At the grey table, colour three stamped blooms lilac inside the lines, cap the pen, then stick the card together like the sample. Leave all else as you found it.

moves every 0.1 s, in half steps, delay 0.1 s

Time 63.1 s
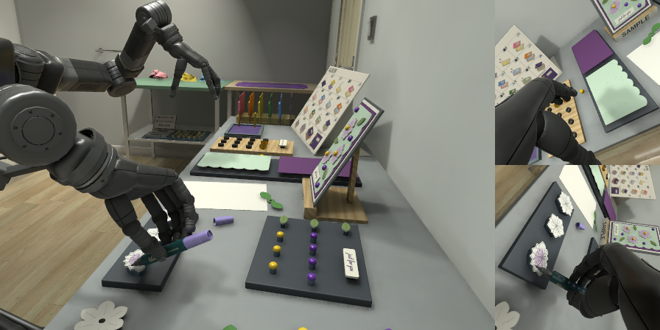C519 R473563353544589488528499596011t515536623i521561625m504562625r487562622l472559609e388513286 L464533496500600500400500507096t515512623i521394624m504394625r487393622l472396602e395528545

hold
R497498501
hold
R500498500
R506498501
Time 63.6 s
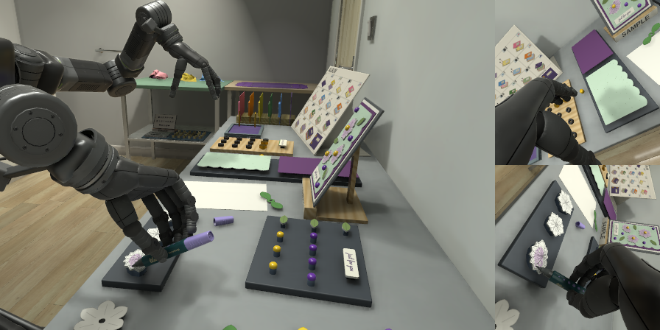C519 R474563353544589488528499596011t515536623i521561625m504562625r487561622l472559609e388513286 L464533496500600500400500507096t515512623i521394624m504394625r487393622l472396602e395528545

R511498501
R513498496
R511498497
R503498506
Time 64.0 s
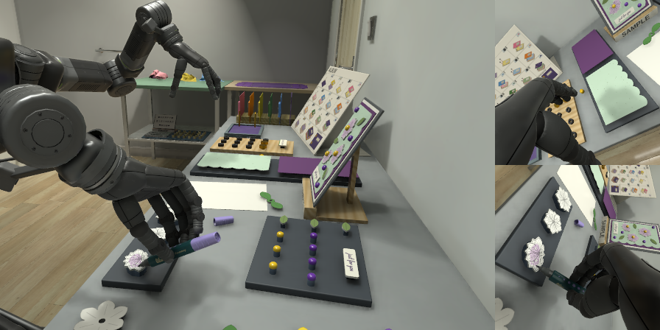C519 R476563353543589488529499596011t515536623i521561625m504561625r487561622l472559609e390513287 L464533496500600500400500507096t515512623i521394624m504394625r487393622l472396602e395528545

R501498516
R501498516
R500498513e507494504
R493498510e500494500
